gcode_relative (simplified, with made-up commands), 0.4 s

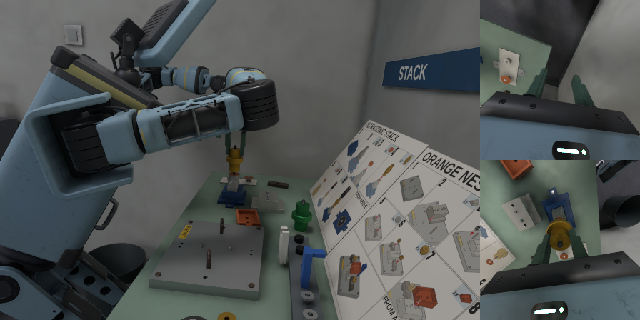R 446 26 164, 0 0 -100, -88 48 0, 35. L 477 376 158, -1 0 -100, 27 96 0, 48. Base. Camera 156 -916 393, 30 92 -25, 95 -30 5

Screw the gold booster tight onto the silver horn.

T1 G91 G1 X-0.6 Y-0.4 Z-5.8 A0.0 B0.0 C0.0 S0.0
